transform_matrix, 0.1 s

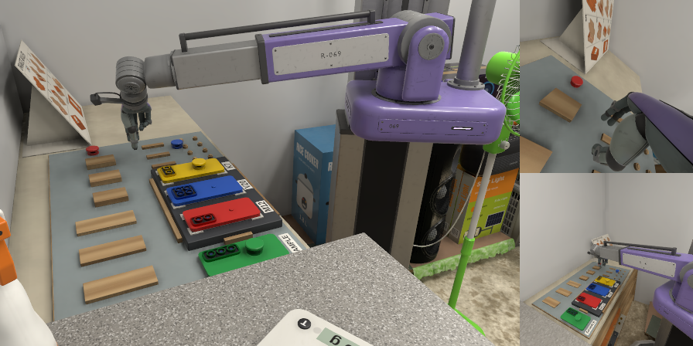R 60 -695 82, 0 1 -100, -92 -40 -1, 42, tips 15 19 122, 24 76 123, 6 76 123, -9 32 78, -18 32 70. Base. Camera 1094 -257 526, -89 -8 -45, -9 100 0
matrix: 0.397 -0.918 0.005 0.060 -0.918 -0.397 0.008 -0.695 -0.006 -0.008 -1.000 0.082; gripper: 0.042; thumb: 0.015 0.019 0.122; index: 0.024 0.076 0.123; middle: 0.006 0.076 0.123; ring: -0.009 0.032 0.078; little: -0.018 0.032 0.070
base: 0.000 0.000 0.000

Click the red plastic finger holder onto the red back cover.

matrix: 0.436 -0.900 0.007 0.040 -0.900 -0.436 0.001 -0.750 0.002 -0.006 -1.000 0.081; thumb: 0.015 0.020 0.122; little: -0.018 0.033 0.070
